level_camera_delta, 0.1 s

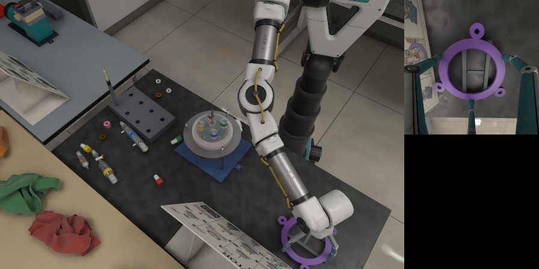R 327 1107 322, 0 100 1, 92 0 39, 160, tips 0 -85 199, 75 44 199, -75 44 200. Base. Camera 1130, -2 82 57, 100 2 0

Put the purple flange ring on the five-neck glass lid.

R500494500500500500485t500522503i470481504m528484504 B500500500
